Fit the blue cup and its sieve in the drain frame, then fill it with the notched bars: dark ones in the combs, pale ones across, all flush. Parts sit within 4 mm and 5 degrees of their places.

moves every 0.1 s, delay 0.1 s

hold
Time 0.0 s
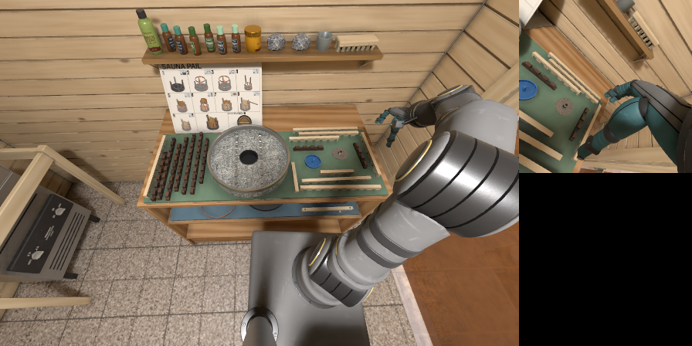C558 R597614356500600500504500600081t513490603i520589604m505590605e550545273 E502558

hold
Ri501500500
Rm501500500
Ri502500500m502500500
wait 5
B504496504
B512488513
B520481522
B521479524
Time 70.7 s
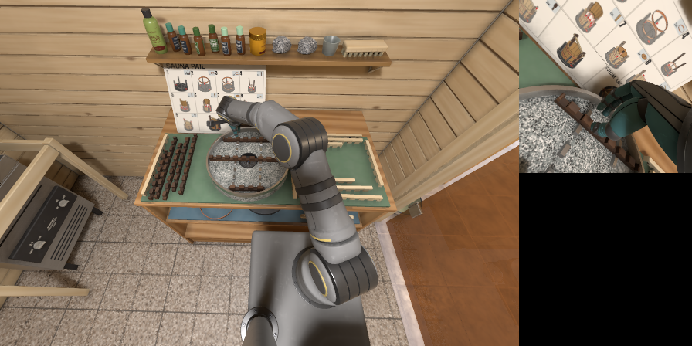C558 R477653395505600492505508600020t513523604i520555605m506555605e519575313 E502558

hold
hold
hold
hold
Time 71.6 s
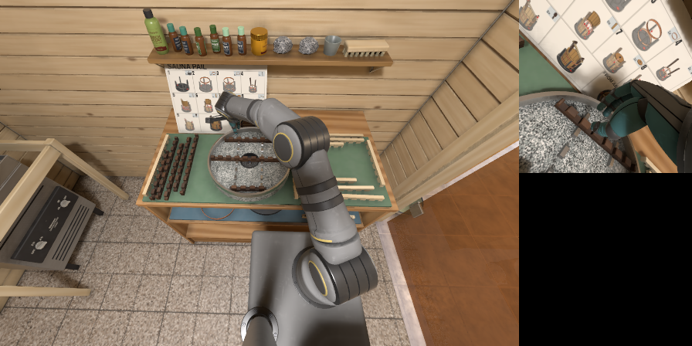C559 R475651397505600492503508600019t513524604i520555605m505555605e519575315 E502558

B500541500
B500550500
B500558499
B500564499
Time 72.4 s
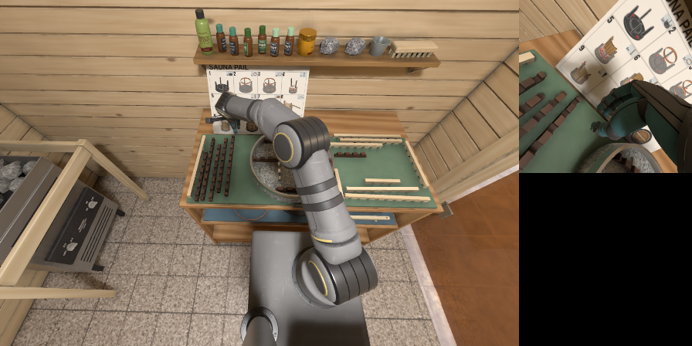C559 R472651392505600492505508600019t513524604i520555605m505555605e518575310 E502558

B500573499
B500569499
B500565499
B500559500
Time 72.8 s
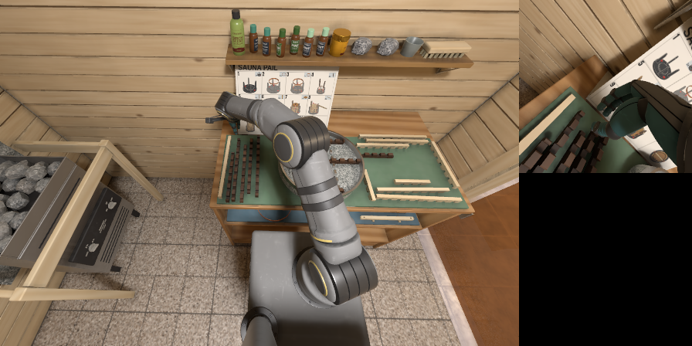C558 R470651394505600492503508600019t513524604i520555605m505555605e518575312 E502558

B500553500
B500544500
B500535500
B500525500
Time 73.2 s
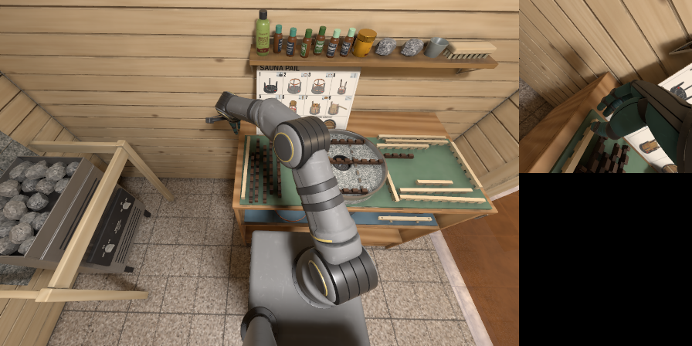C558 R478650395505600492503508600019t513524604i520555605m505555605e524574313 E502558

B500515500
hold
hold
hold
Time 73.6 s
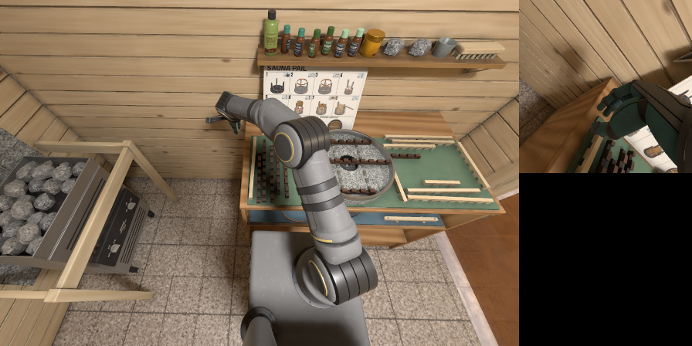C559 R479650393505600492504508600019t513524604i520555605m505555605e522573311 E502558

hold
E499500
E486499
E460497
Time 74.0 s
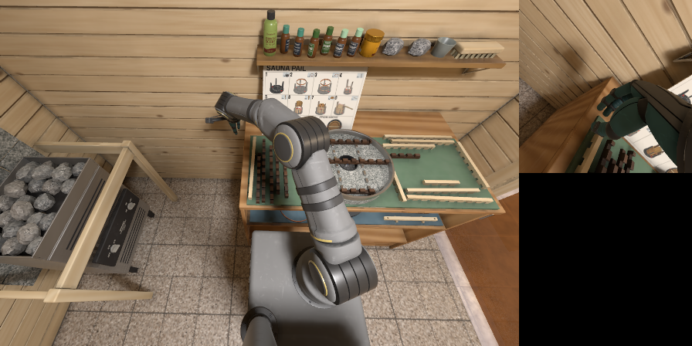C559 R478650393505600492504508600019t513524604i520555605m505555605e521574311 E502558

E430494
E413493
E417493
E443495
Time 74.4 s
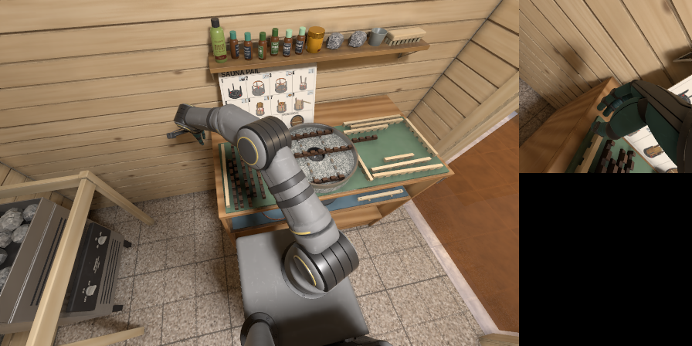C557 R441647385507600493480508598019t513524604i520555605m505555605e502571316 E487557

hold
hold
hold
hold
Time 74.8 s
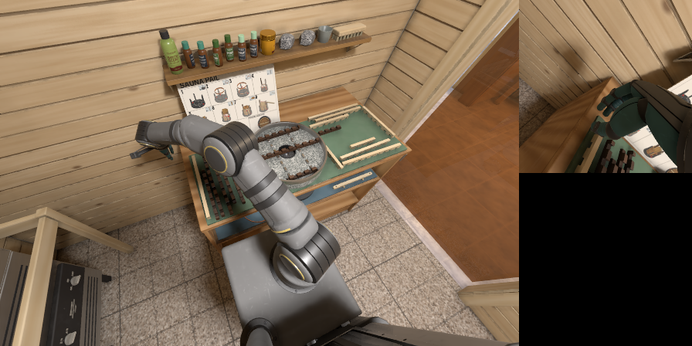C556 R417651371508600495463508593019t513524604i520555605m505555605e490575313 E478556

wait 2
R506497501499497500500
R512495500499494500500
R524494501498487499500
R534495501496480499500
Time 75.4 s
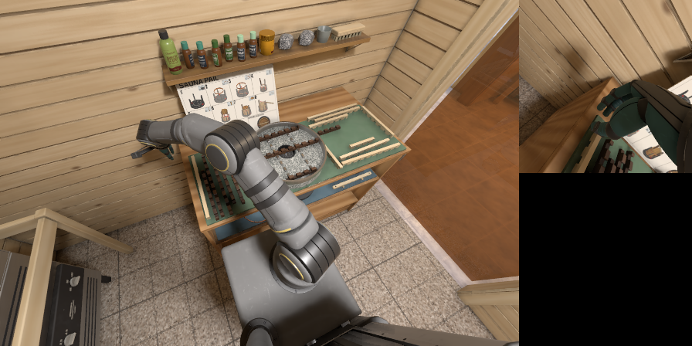C556 R418650371508600494460508591019t513524604i520555605m505555605e491574314 E478556

R542496501495472498500
R547497501494467498500
R548498500495463498500
R547498500496462499500
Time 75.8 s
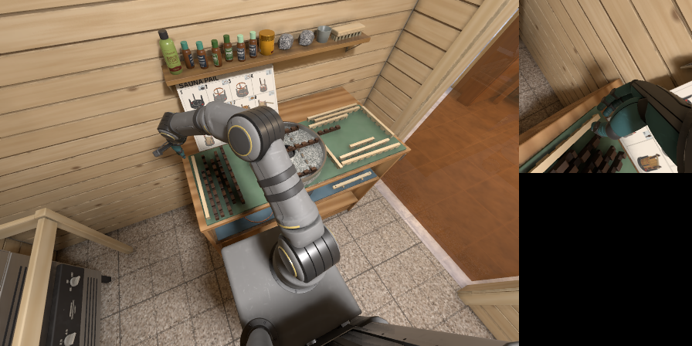C556 R430649371512599492436514576019t513524604i520555605m505555605e502567317 E478556

R546498500498461500500
R545498500499460502500
R545500500500459505500
R545501500500459508500e570525523
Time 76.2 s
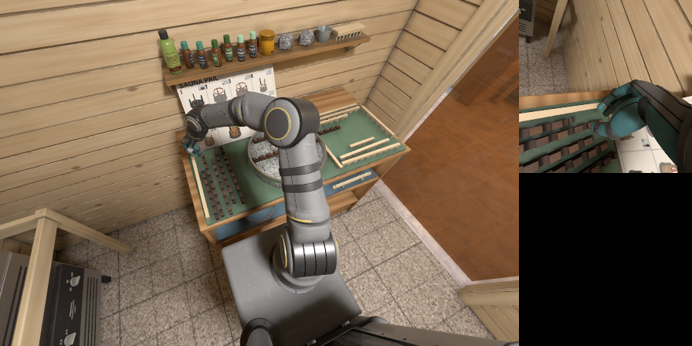C556 R444649371515599496411515544019t513524604i520555605m505555605e518566322 E478556

R546503500500459511500e572536522
R547506501500460513500e571546520
R548511501499461515500
R548518501498463516500
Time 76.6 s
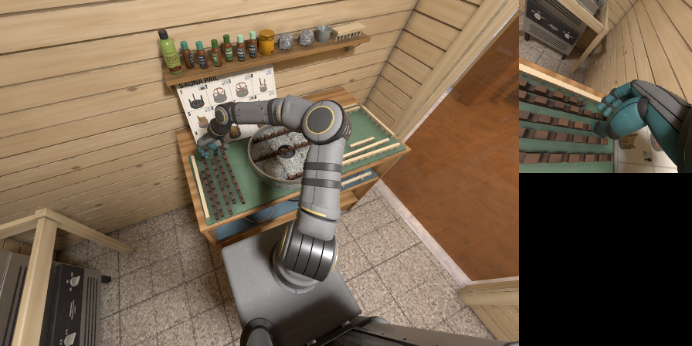C556 R458651370506600501400506503019t513524604i520555605m505555605e539574329 E478556

R542526501497468514500
R535532501496474512500
R523533501496482509500
R514530501497488506500
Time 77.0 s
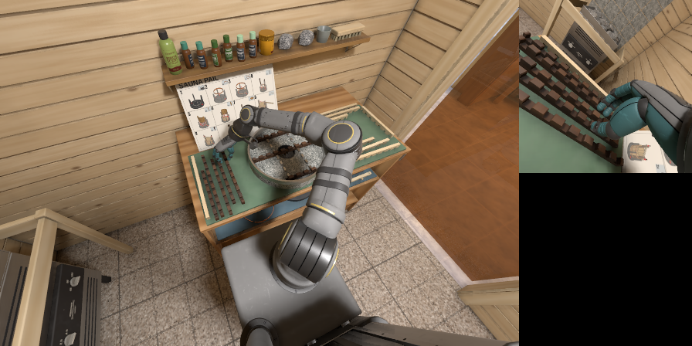C557 R466655368491600498405491471019t513524604i520555605m505555605e550588330 E478556

R507523500498493503500
R503516500499496501500
R501509500
hold
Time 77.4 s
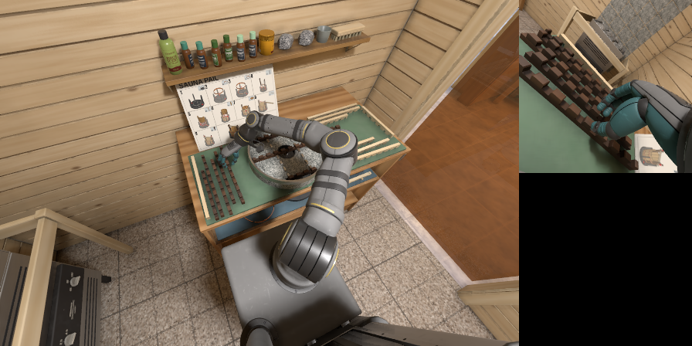C556 R472665371487599495408486462019t513524604i520555605m505555605e555600334 E478556

hold
hold
R500500500
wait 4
R499500499
hold
hold
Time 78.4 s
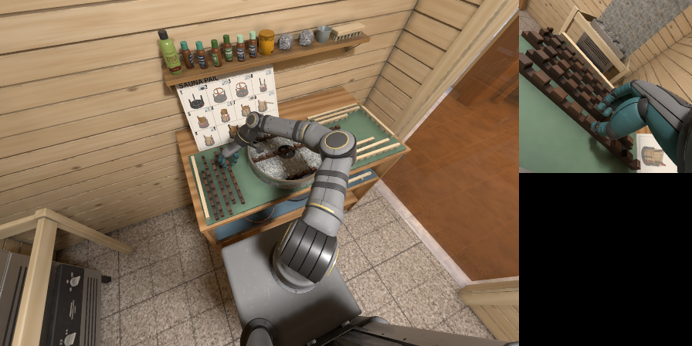C556 R472666371488599494408486462019t513524604i520555605m505555605e555601334 E478556

R500500500
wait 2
R500503501500500501500
R500507501
R500512501
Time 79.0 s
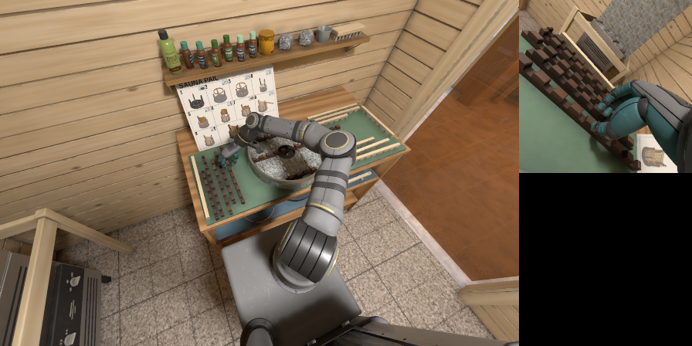C556 R472667371487599494409486462019t513524604i520555605m505555605e555601334 E478556

R500514501
R500513500
R500511500
hold
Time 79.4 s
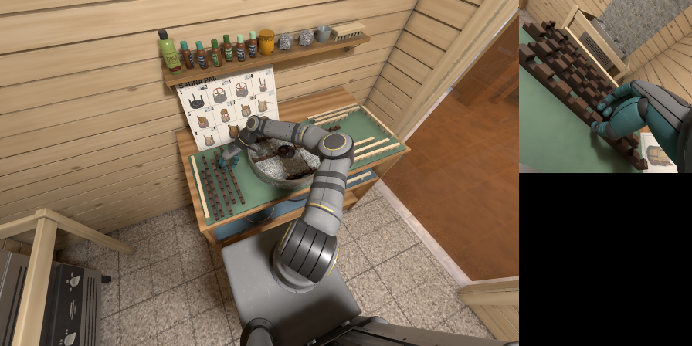C556 R472671371487599494409486462019t513524604i520555605m505555605e554603335 E478556

hold
hold
hold
Rt500502500i500498500m500498500
Rt500504500i500496500m500496500
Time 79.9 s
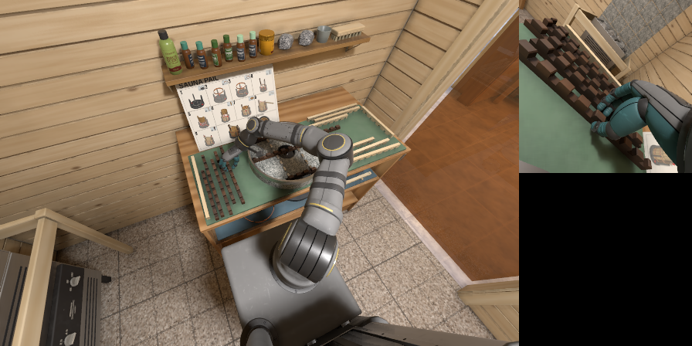C556 R472672371487599494409486462019t513524604i520555605m505555605e554604335 E478556

Rt500504500m500496500
Rt500504500i500496500m500496500
Rt500504500i500496500m500496500
Rt500499500i500497500m501500500
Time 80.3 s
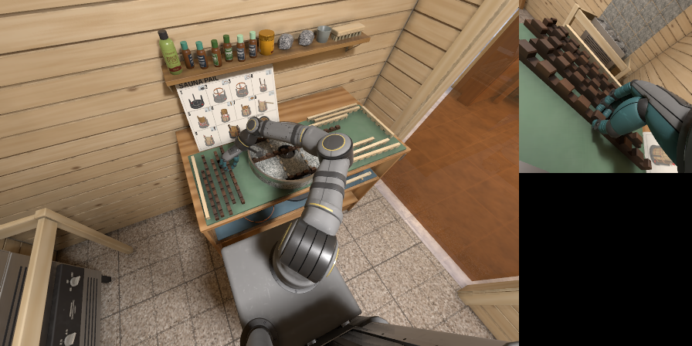C556 R472672371487599494409486462011t513527605i520551605m505551605e554604335 E478556

Rt501506498i499498499m500498499
Rt501512496i499496498m500496498
Rt502517494i499494498m499493497
Ri499494498
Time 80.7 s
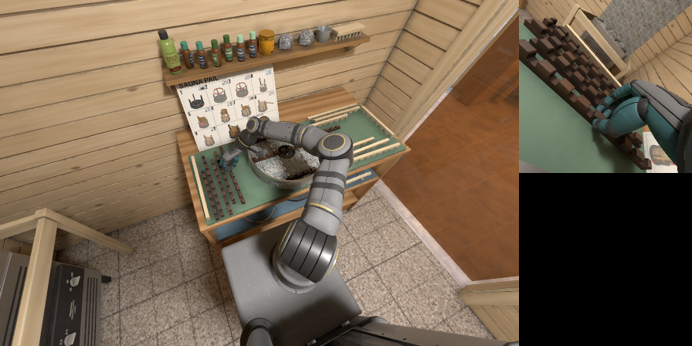C556 R472672371487599494409486462009t513529604i520550605m505551605e554604335 E478556

Ri499493498m499492497
Ri499492497
hold
Rt501514495
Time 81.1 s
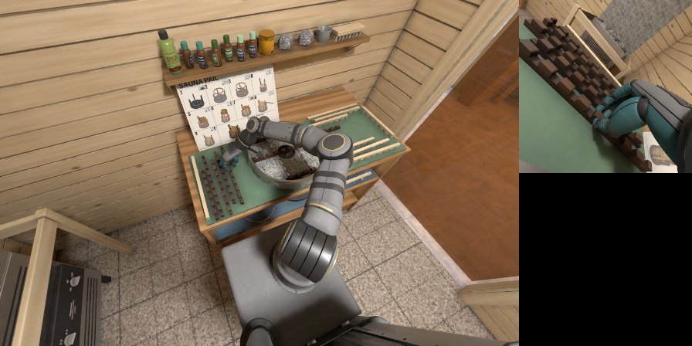C556 R472672371487599494409486462008t513529604i520550605m505550605e554604335 E478556

R501498500
R501494500
R501488500
R502476501500501500500
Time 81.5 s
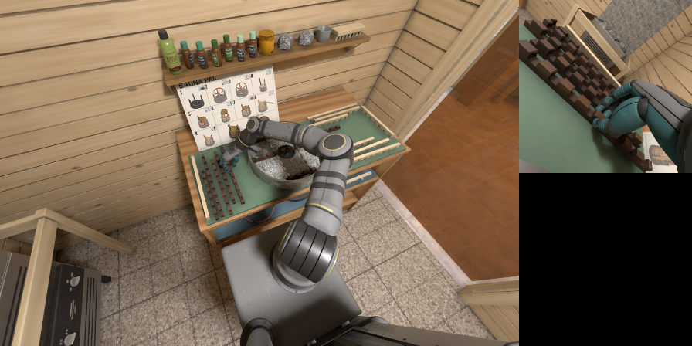C556 R472671371487599495409486462008t513529604i520550605m505550605e554604335 E478556

R506464501500504500500
R520456504500513500500e524473483
R537455507500522499500
R552463509500531499500
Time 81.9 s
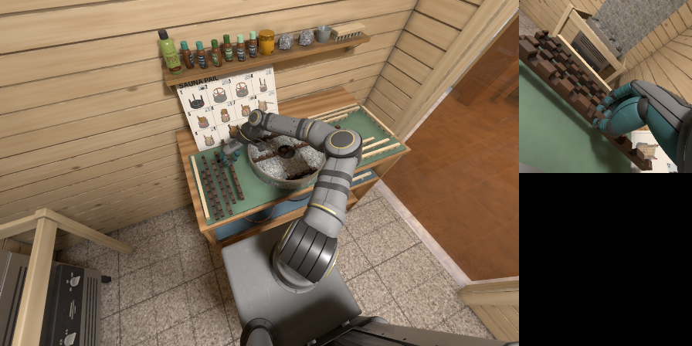C556 R475661371487599496406486468008t513529604i520550605m505550605e557599333 E478556

R559474511499537499500
R560485510499540499500
R559493511499541499500
R558497510499542499500
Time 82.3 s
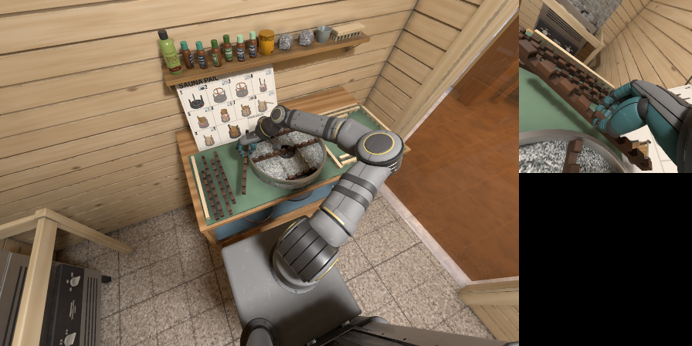C557 R488650373487599501401487506008t513529604i520550605m505550605e566584317 E478556

R557499510499542499500
R557500510499542499500
R556500511499542499500
R557500511499541500500
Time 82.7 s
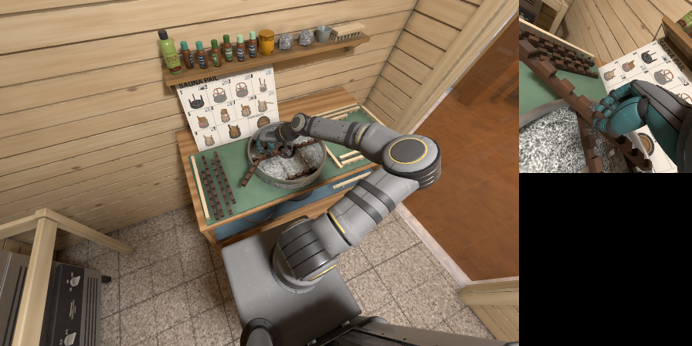C557 R506649376489599505413488549008t513529604i520550605m505550605e571574304 E478556

R557501511499540500500
R555501511499537500500
R552502510499533499500
R547503509499527499500
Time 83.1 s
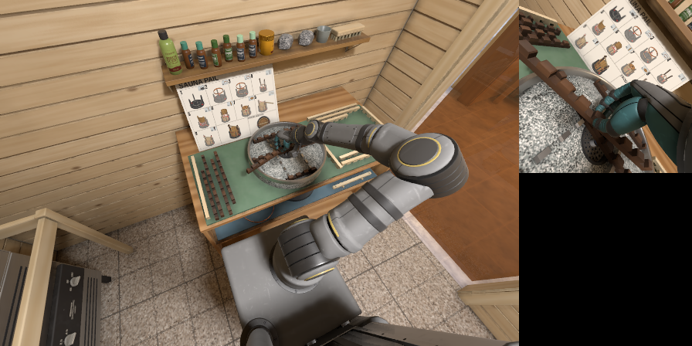C557 R523650379492599508441489580008t513529604i520550605m505550605e569565295 E478556

R540504508499521499500
R529505506499514500500
R518506504500508500500
R509504503500504500500
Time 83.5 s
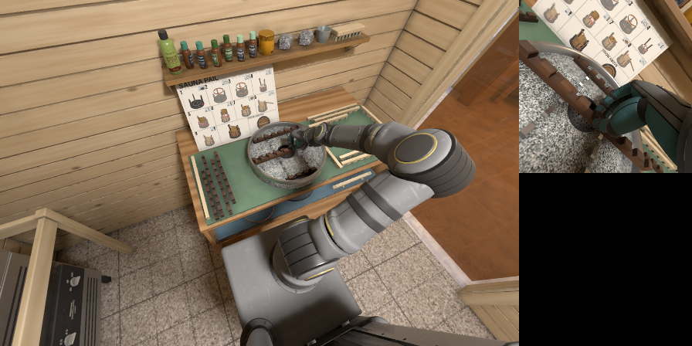C557 R535651381494599508460490591008t513529604i520550605m505550605e565560294 E478556

hold
hold
R500500500
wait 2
R499501499501500499500
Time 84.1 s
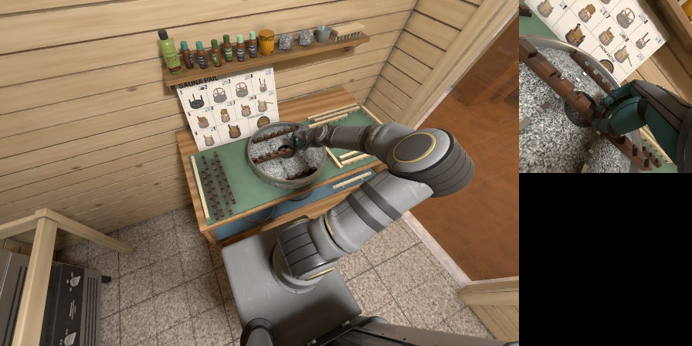C557 R536652382494599508462490592008t513529604i520550605m505550605e565561294 E478556

R498503499501500498500
R498506499
R499509500
R499511500
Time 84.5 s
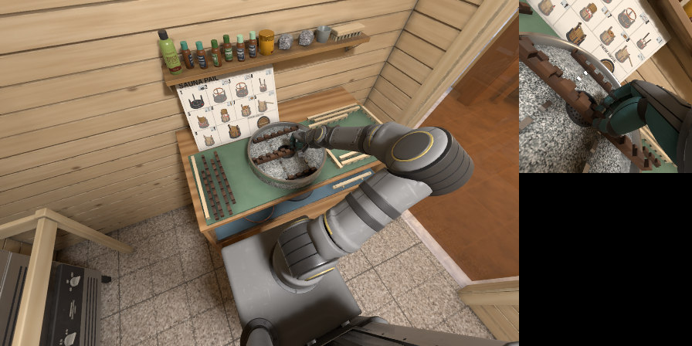C557 R536653381496599509462490592008t513529604i520550605m505550605e565560294 E478556

R499512500
R500512500
R500511500
R500510500
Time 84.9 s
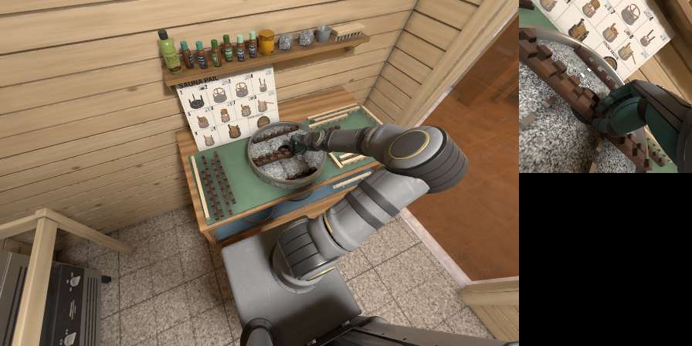C557 R536656381496599509462490592008t513529604i520550605m505550605e565561296 E478556

R500509500
R500507500
R499506501
hold
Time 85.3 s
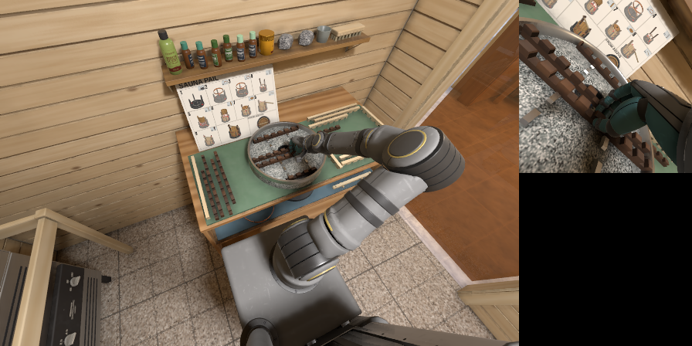C557 R536659381496599509462490592008t513529604i520550605m505550605e566563297 E478556

hold
R500501500
hold
hold
hold
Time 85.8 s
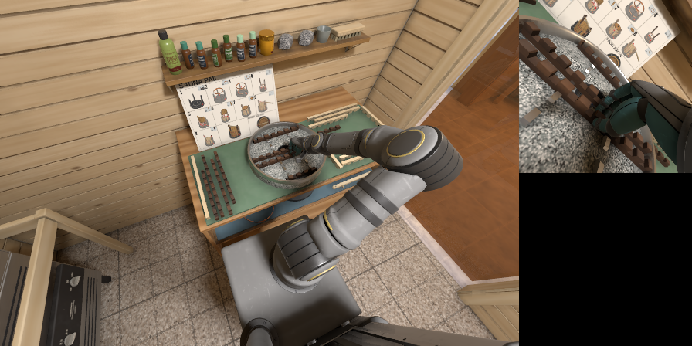C557 R536660381496599509462490592008t513529604i520550605m505550605e566563298 E478556

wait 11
Rt501513495m500493496
Rt500506498i499496499m500496498
Rt500499500i500501500m500500501
Rm500501500
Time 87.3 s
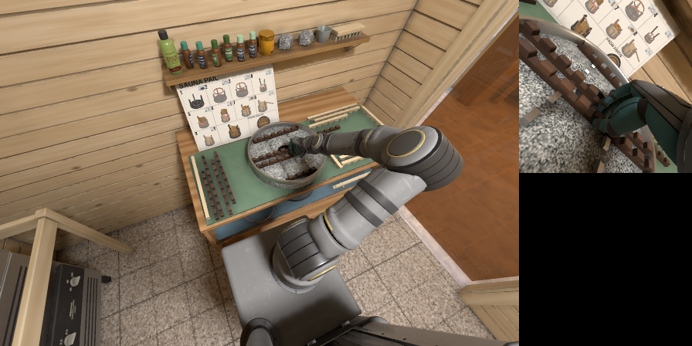C556 R540663384496599509461490592009t513529604i520550605m505550605e570567301 E478556

Rt500499500i500502500m500502500
Rt500498500i500502500m500502500
Rt500497500i500503500m500503500
hold
